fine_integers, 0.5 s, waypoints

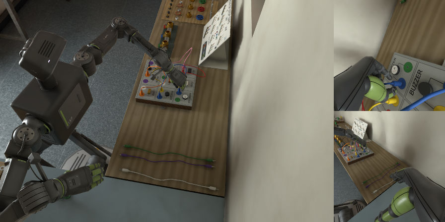R 323 -279 378, -31 38 -87, 77 64 1, 96, tips 15 -12 123, 21 106 124, 4 106 125, -13 107 122, -28 104 102. L 459 449 84, 10 27 -96, -94 35 0, 9, tips 15 -30 124, 15 -64 125, 7 -44 67, -10 -42 59, -22 -40 54. Base. Camera 698 -531 1247, -18 56 -81, 94 33 2
32250,-27858,37794,-11274,-24072,-3069,9600,1495,-1206,12306,2111,10567,12423,396,10634,12532,-1253,10670,12162,-2815,10437,10222,45862,44904,8413,-16529,23695,2458,937,1530,-2958,12435,1507,-6383,12543,690,-4408,6651,-1028,-4183,5930,-2227,-4037,5367,0,0,0

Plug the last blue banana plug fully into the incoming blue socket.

32266,-27821,37790,-11276,-24072,-3066,9600,1492,-1200,12307,2112,10562,12425,393,10631,12533,-1256,10666,12164,-2816,10434,10224,45966,44867,8605,-16920,24137,1904,765,1480,-3037,12387,1512,-6315,12532,614,-4348,7286,-1023,-4113,6452,-2187,-3977,5813,-4,14,-3
